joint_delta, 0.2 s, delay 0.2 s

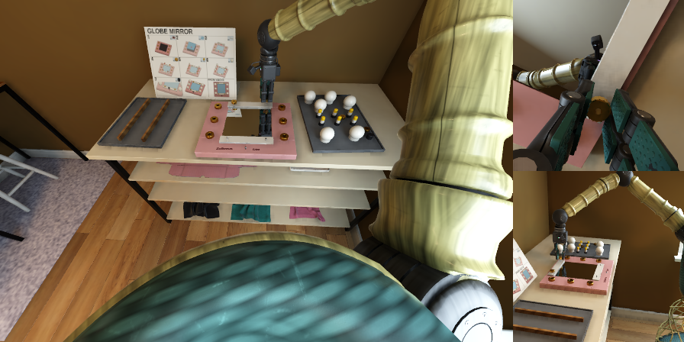R joints 134 29 24 88 -44 -60 -55, 834 -319 76, 1 0 -100, 98 -20 1, 22. Torso joints 460. Base. Head -19 52. Camera 121 -25 521, 58 -20 -79, -33 -94 0

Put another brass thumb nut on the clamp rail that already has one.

R513456439501569539744478 B500500500 E500500
